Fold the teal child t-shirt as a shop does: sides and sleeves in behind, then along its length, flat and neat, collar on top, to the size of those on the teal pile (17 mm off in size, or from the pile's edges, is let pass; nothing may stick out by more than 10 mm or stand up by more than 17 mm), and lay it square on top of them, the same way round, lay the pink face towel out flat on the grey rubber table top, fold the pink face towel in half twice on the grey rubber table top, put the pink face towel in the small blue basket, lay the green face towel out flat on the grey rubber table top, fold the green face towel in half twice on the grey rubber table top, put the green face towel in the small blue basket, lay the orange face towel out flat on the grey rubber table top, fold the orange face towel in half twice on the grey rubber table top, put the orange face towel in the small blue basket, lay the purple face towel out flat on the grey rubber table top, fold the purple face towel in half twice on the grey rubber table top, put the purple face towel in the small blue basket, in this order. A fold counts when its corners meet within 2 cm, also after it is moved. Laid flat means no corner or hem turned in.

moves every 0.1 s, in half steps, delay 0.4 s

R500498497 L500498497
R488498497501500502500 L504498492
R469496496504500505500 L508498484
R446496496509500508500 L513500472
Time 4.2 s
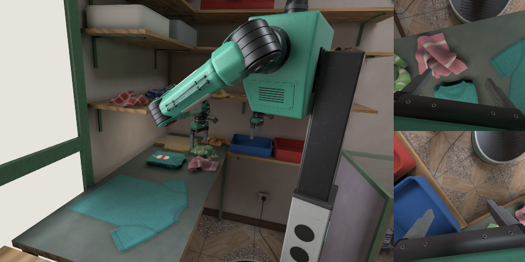C517 R606606590500600499439499421110e680493588 L512605541500600500438500421110e476543456

R428496498511500511500 L516500462
R418496498511500514500 L518500458
R412496498511500514500 L520500457
R412496498513500513500 L521500458
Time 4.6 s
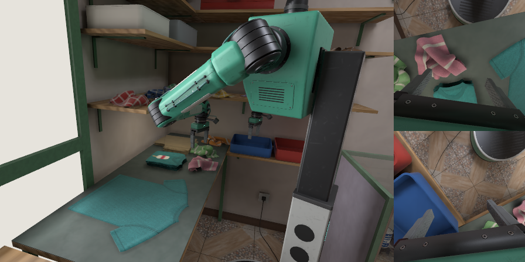C517 R603606590498600500439499421110e680497587 L513605540500600500438500421110e476543455

R415496498513500513500 L518500458
R428496498510500513500 L517498464
R448496498507500509500 L513500472
R470496498 L509500483
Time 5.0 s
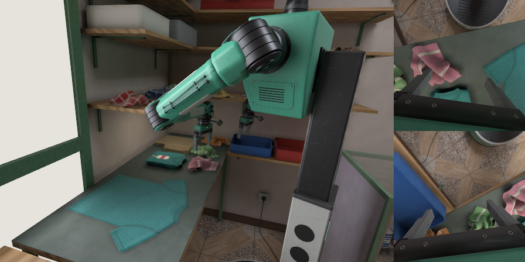C517 R583605590487599509439499421110e679518582 L518605531500600500438500421110e474545449

hold
R499498496501500502500
R500498497
hold
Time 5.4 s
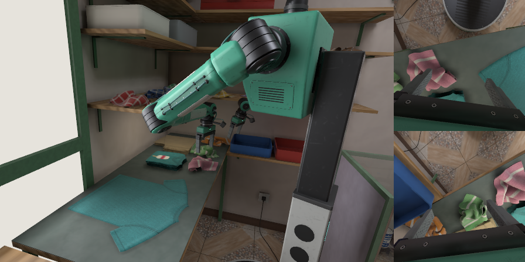C517 R570605590480597515439500421110e672533579 L521605525500600500438500421110e473546445

hold
hold
R501496494 L499496496
R502496493
hold
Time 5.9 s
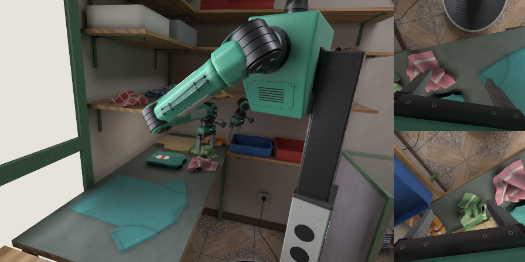C517 R568605590479597516439500421110e671534579 L521605524500600500438500421110e473546445

hold
hold
B501502505
B503507517
B505514534
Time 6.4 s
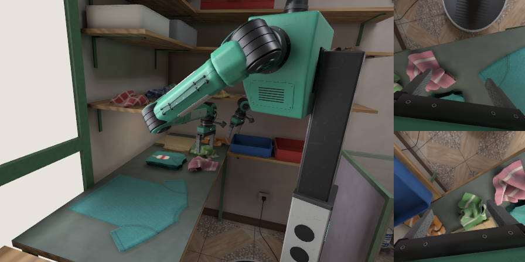C517 R568605590479597516439500421110e671534579 L521605524500600500438500421110e472546445

B507521549
B509525559
B510527564
B509528566
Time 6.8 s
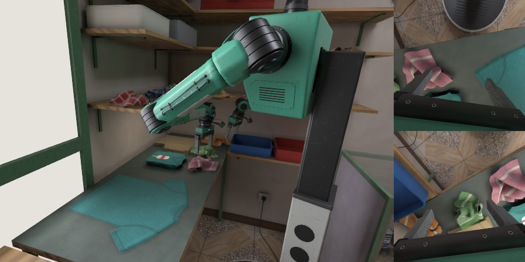C517 R562605588478597515442500419110e667534580 L517605520500600500441500419110e471546441

B508526562
B508522552
B506516539
B503510524
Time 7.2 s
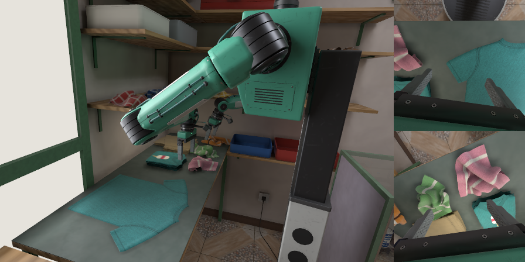C517 R531605574477597512455500411110e634535583 L497605501500600500455500411110e465546414

hold
hold
hold
hold
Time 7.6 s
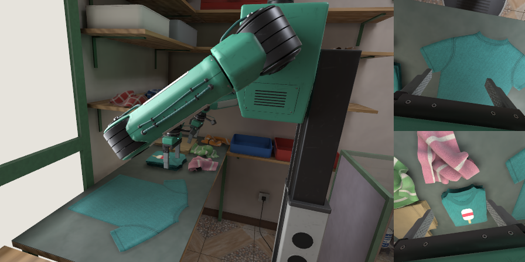C517 R502604555475597508471500404110e604534582 L481605477500600501470501405110e464546388

hold
hold
hold
hold
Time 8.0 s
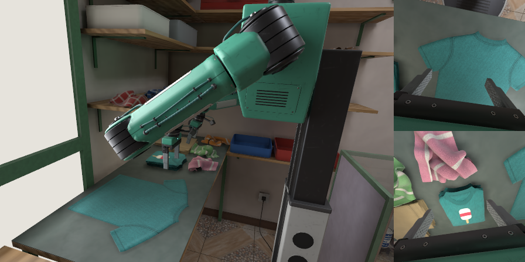C517 R502605555475597507472500404110e601534582 L481605477500600500471500404110e464546385

hold
hold
R483508491501500504495 L500506503501496504495
R462522481503500508484 L499514508502492509484
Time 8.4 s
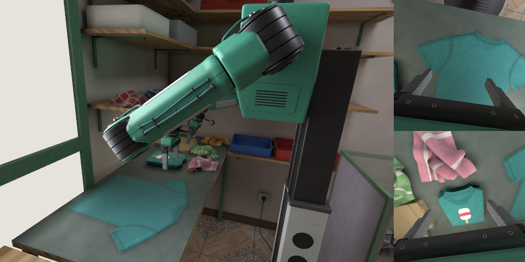C517 R501605555475597507472500404110e601534582 L481605476500600500471500404110e464546385

R445534475503500510500 L497522515503488513500
R432542472504500512491 L496526521505486516490
R425544469505500514500 L497528522505484519500
R428542470505500516495 L498528520504484518496
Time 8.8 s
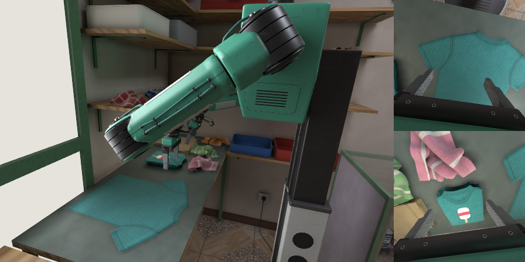C517 R499606554473596508472500404096e601536581 L481606477498600500473500404096e464547386

R445532475503500513500 L499522516503488513500
R462522481503500508500 L500514510503492510500
R481510489
hold
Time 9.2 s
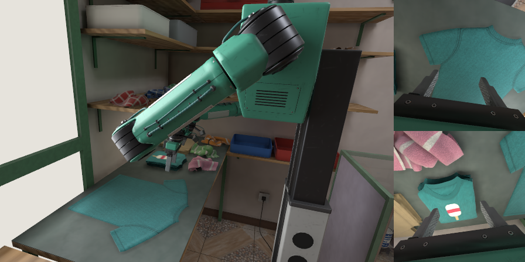C517 R483616548465593511472500404080e592551572 L480612482485599502484500401080e467549390

L500498497
hold
hold
hold
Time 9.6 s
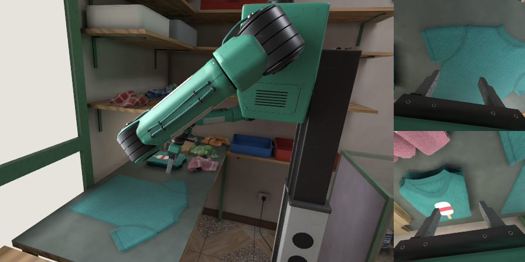C517 R476620545460591512471500404080e586558566 L479615484480598503489500401080e469551393

R502496499e498504504 Le501506502
Re499508506 Le498512501
R500496497e498512507 Le497512502
Re498514507 Le494512502
Re498516507 Le492516503
Re499520508 L500496497e492518503
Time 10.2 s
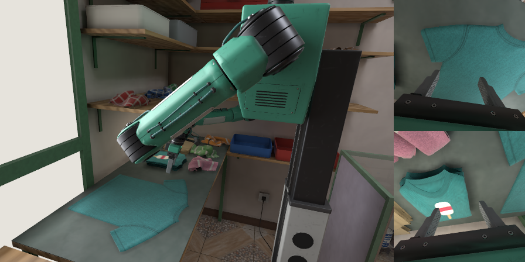C517 R476620545460591512472500404080e587558566 L479615484480598503489500401080e469552393

Re499522508 Le492520503
Re497524510 Le491522505
Re496528511 L502498499e489524506
Re496530511 Le489526506
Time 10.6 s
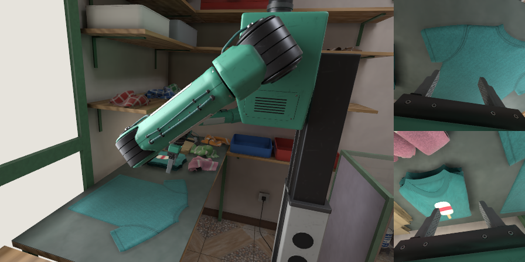C517 R476620545460591512472500404080e586561568 L479615484480598503489500401080e468555393

Re496530511 Le489526506
R500496497e496528511 L500498497e491526505
Re495528509 Le492526506
Re493528511 Le491524507
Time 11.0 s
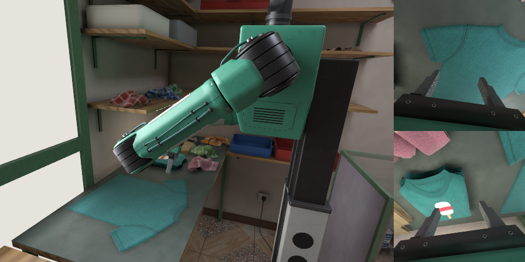C517 R476620545460591512472500404080e586566570 L479615484480598503488500401080e466560393

R502498499501500502500e493530511 Le491524507
Re493530511 Le491526507
Re492532509 Le492526509
R500496497e489532509 Le492526509
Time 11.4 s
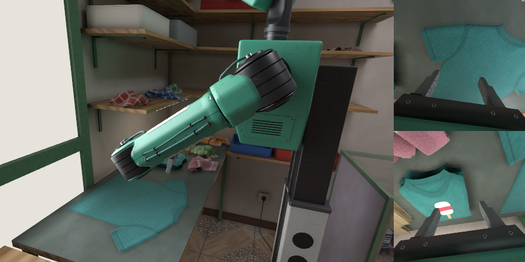C517 R476620545460591512472500404080e585573572 L479615484480598503488500401080e464565394

Re489532509 Le492526509
R500498497e489532509 Le492526509
Re488532507 Le492526509
Re488532507 Le493526511
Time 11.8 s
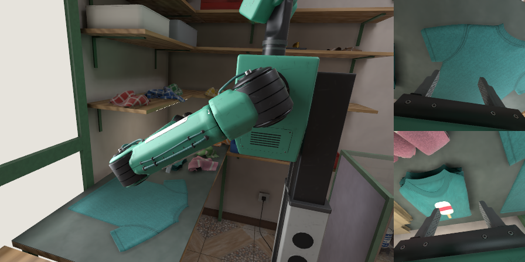C517 R476620545459591512472500404080e584579574 L479615484480598503488500401080e462571395

Re489528506 Le495522509
Re491522505 L502500499e496516508
Re492516503 Le496512505
Re494514502 L500500497e496510505
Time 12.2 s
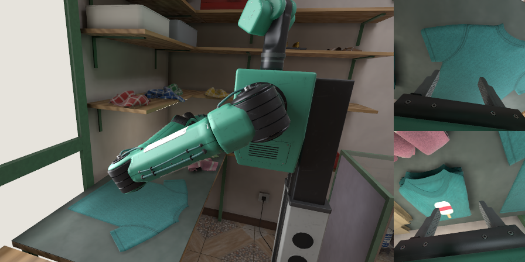C517 R476620545459590512472500404080e582586576 L479615484480598503488500401080e460577397

Le498508504
hold
hold
hold
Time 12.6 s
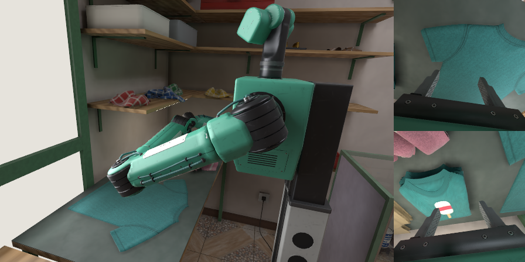C517 R476620545459590512472500404080e580591578 L479615484479598503488500401080e459581398

hold
Re496490508
Re494464525
Re491444537
Re491438537
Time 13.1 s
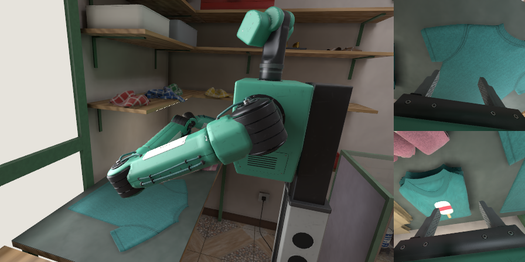C517 R476620545459591512472500404080e580592578 L479615484480598503488500401080e459582398

Re490440533
Re489444529
Re488448524
Re486450521
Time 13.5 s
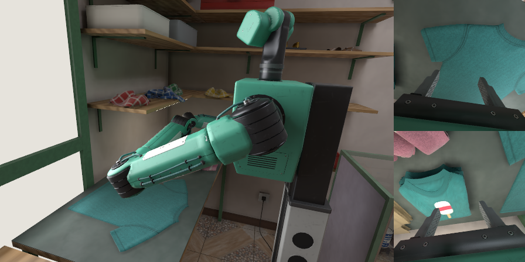C517 R476620545459591513472501404080e579585583 L479615484480598503488500401080e459582398

Re486452518
Re487456515
Re487460513
R502498499
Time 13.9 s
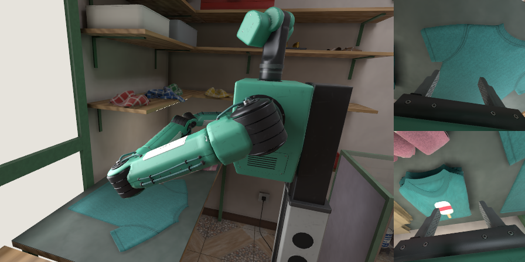C517 R476620545459591513472501404080e577572589 L479615484480598503488500401080e459582398

hold
hold
R498498497500500500497 L502498499500498500497
R481500489499500498500 L502500499500496500500e497492502
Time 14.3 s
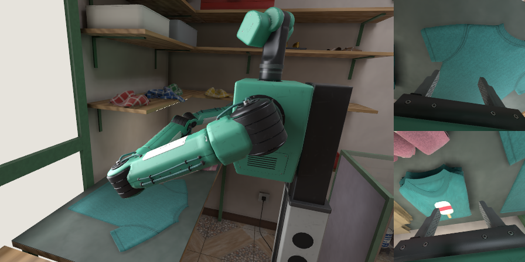C517 R476620545459591513472501404080e574562592 L479615484480598503488500401080e459582398

R458502479499500498496 L500502497500496500496e492486503
R437506468498500497500 L497504500500492500500e491482505
R423510463499500496495 L498508504500490500495e495486509
R416512461499500496500 L501512507500490500500e499490511
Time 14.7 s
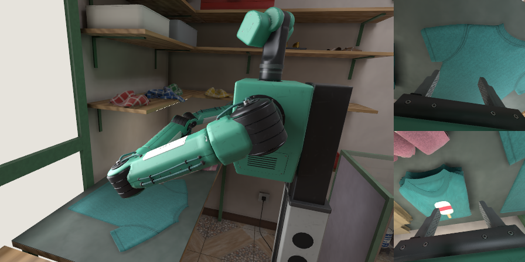C517 R476620545460591512472500404080e574562593 L479615484480598502489500401080e459582398

R416512461499500496495 L502514509500490500495e497490510
R419514461499500496500 L500516513501488502500e494480515
R419516461498502497495 L498520514501488502495e494478518
R421520460496502495500 L501522517500488500500e502490522
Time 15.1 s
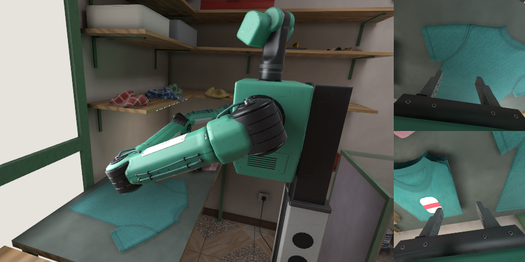C517 R463622539462592511472500404068e559569588 L479616485479598501494500400068e457579399

R421520460497502492492 L502524522499488498492
R421524460494502492500 L505532532497488500500
R424526461493504491493 L507540545496486501493
R426530461493504491500e426506434 L510548561496486501500
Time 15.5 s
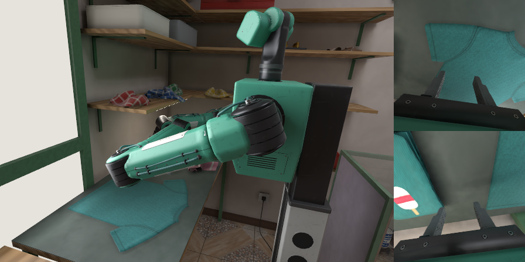C517 R445626531466593510471499404058e540576579 L478621488479598499503500400058e456575403

R428532463491504492497e429502431 L510550568497486500497
R444526470492504493500 L510544555497490500500
R463518478496502495500 L508530539497492500500
R482506486 L506514521500496500500
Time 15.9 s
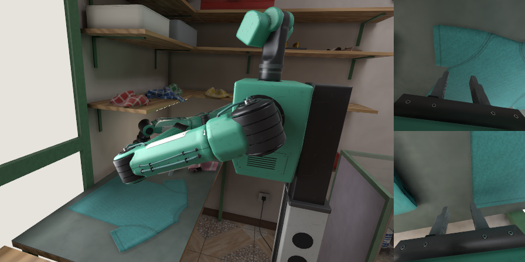C517 R429631524471596507470498405043e523579566 L478627494479598495512498401043e460577411

hold
R502498499
hold
R502502499 L500500497
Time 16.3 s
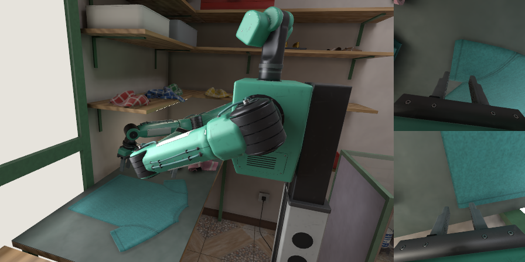C517 R414638517479598502467495406040e511579554 L480638508481598489522494403040e468580424

R495514494500502500500 L508514494
R490526490 L515526491
R493520491 L512520493503500500500
hold
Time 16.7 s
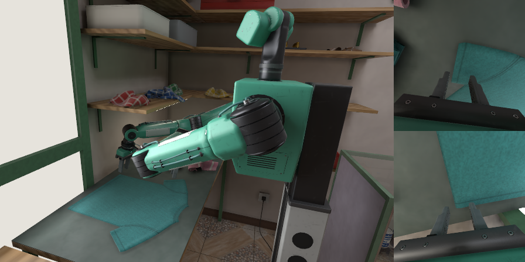C517 R413638516479598502467495406040e511579553 L480638509481598490522494403040e469580425

hold
hold
R502498499
hold
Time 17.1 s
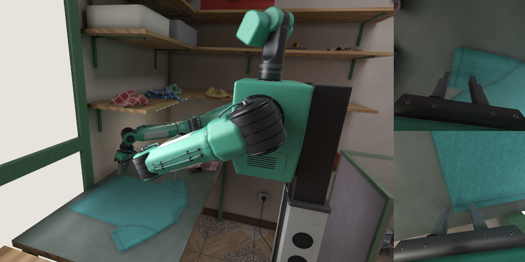C517 R412643515479598502466495406040e509581550 L482642508481598491522495403040e470582424

R500500497 L500500497
R500502497 L500502497
R502504499 L500504497
R500504500 L500504497
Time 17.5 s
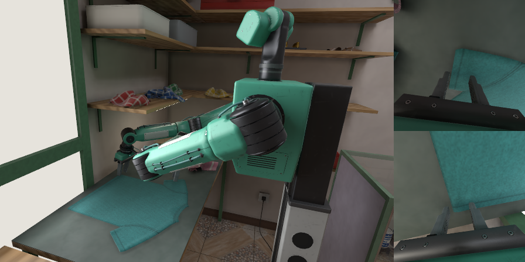C517 R412643515479598502466495406040e509581550 L482643508481598491522495403040e470582424

hold
hold
hold
R502498496 L500500497
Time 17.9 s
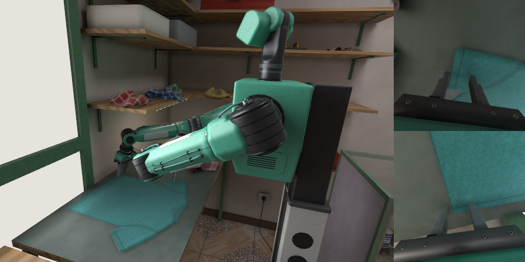C517 R412644515479598502466495406040e509581550 L482643508481598491522496403040e470583424

R500502497 L500502497
R500504497 L500504497
R500504497 L500504497
R500504497 L500504497
R500504497 L500502497
R500504497 L500502497
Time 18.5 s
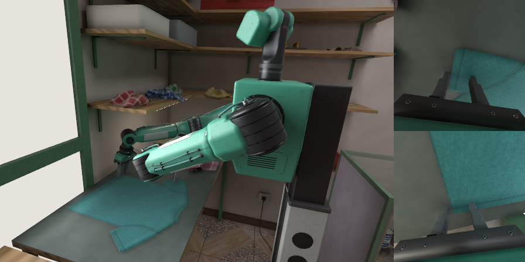C517 R411644515479598502466495406040e509582549 L482644508481598491522496403040e470583424

R502504499 L500504497
R502504499 L500504497
R499504498 L500504497
R500504497 L500504497
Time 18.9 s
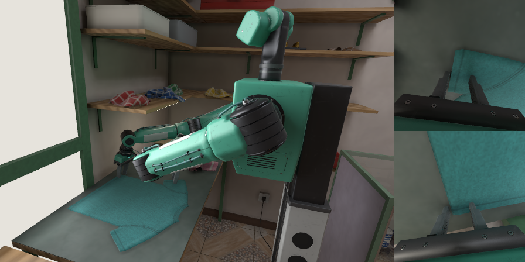C517 R411646515479598502466495406040e509582549 L482645508481598491522495403040e470583423

R500504497
L500506497
hold
hold
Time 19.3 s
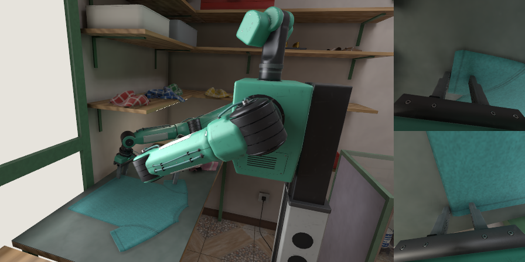C517 R411647515479598502466495406040e509582548 L482646508481598491522496403040e470583423

R500504497500500500495 L499504496499502498494
R499504496 L501504494
R498504491498500501491 L501504492498500501494
R498504491 L501502489
R499504493500500500493 L501502489500500500495
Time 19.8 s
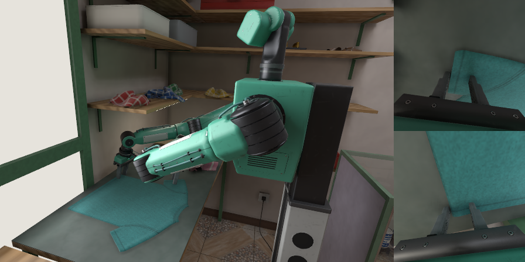C517 R411647515479598502466495406040e509582548 L482646508480598492522496403040e470583423

R498504491 L503504490
R499504493500500500497 L501504492500500500495
R499504493 L501504489
R499504493500500500495 L501504492500500500496
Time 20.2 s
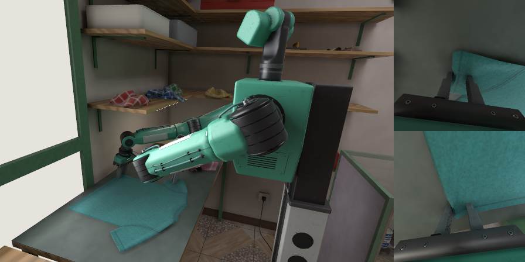C517 R410647514478598502466494406030e509583547 L482646507480598491522495402029e470583423

R498504491 L501504489
R499504493502500499496 L501504492500500500495
R500504490 L503504490
R498504491500500500497 L501504492500500500497
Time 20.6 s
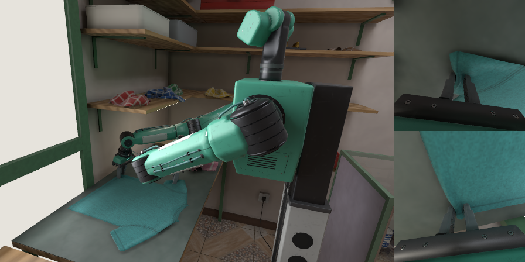C517 R410647513478598502466494406019e508583547 L482646506480598491521496402018e469584422

L501504492
R501504494
L501504494
hold
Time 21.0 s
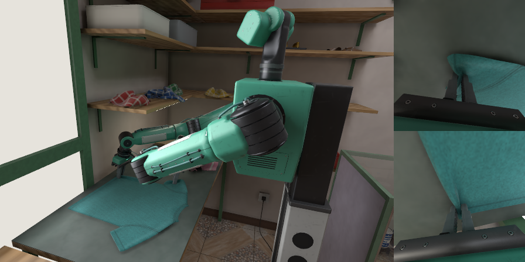C517 R409647512479598502466495406010e507583546 L482646505480598491521496402009e469584421

hold
hold
hold
hold
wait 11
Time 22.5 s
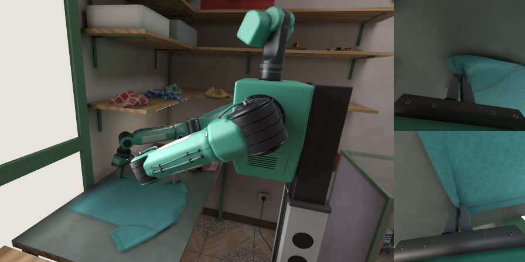C517 R409647511479598502466495406005e507583545 L482646504480598491521496402005e469584420

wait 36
R501498494504500499500 L499490493503506500500
R499492493506500498500 L498476491507512499500
R498486491510500497500 L496462488510518500500
R499480493513498497495 L496452482513524500500
R499478488513498497500 L493450475514524502500
R499480486512500496500 L491456469513524500500
R496482482512500496500 L487462464513522500500
